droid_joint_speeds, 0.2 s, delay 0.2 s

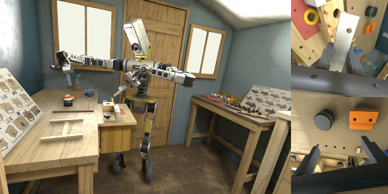R joints 88 88 -81 95 107 -92 55, 378 -445 1034, 6 28 -96, -72 -65 -24, 86. L joints 80 35 -79 125 85 -54 90, 337 -51 1048, 4 -70 -72, 1 -72 70, 27. Torso joints 442. Base. Camera 1258 298 1251, -95 -18 -25, -21 97 10

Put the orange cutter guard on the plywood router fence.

[-0.15, 0.01, -0.11, 0.18, -0.46, 0.07, 0.47, 0.22, 0.39, -0.94, -0.32, -0.45, 0.28, -0.81, 1.10, 1.00, -0.001, 0.000, 0.000, 0.00]
